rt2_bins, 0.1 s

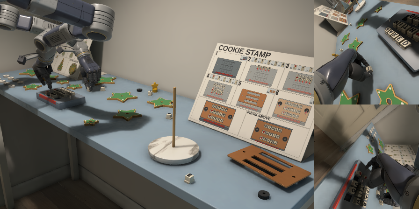R 355 136 75, 27 5 -96, -2 100 4, 20, tips 15 22 124, 15 72 125, 6 44 71, -10 41 61, -22 39 56. L 557 131 21, -1 0 -100, 0 100 0, 5, tips 15 -31 125, 16 -59 126, 7 -43 74, -10 -40 66, -22 -39 59. Base. Camera -246 -1144 473, 65 67 -34, 72 -70 0

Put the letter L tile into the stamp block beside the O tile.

0 128 128 128 128 128 128 199 128 128 128 128 128 128 128 128 129 128 128 128 128 128 129 128 128 129 128 128 128 255 128 123 126 129 132 126 128 128 127 128 128 126 128 128 127 128 128 128
